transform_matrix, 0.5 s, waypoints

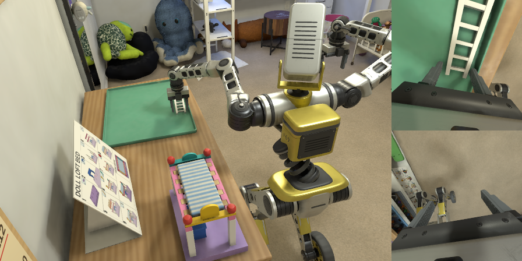R 320 -338 220, 0 0 -100, 0 -100 0, 110. L 531 383 27, 0 0 -100, -11 -99 0, 65. Base. Camera -860 566 913, 79 -15 -60, -24 -97 -8
right matrix: 1.000 -0.001 0.001 0.320 -0.001 -1.000 0.000 -0.338 0.001 0.000 -1.000 0.220; gripper: 0.110
left matrix: 0.994 -0.107 0.000 0.531 -0.107 -0.994 -0.002 0.383 0.001 0.002 -1.000 0.027; gripper: 0.065
base: 0.000 0.000 0.000

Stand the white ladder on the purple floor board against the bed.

left matrix: 0.994 -0.107 0.001 0.530 -0.107 -0.994 -0.001 0.383 0.001 0.001 -1.000 0.020
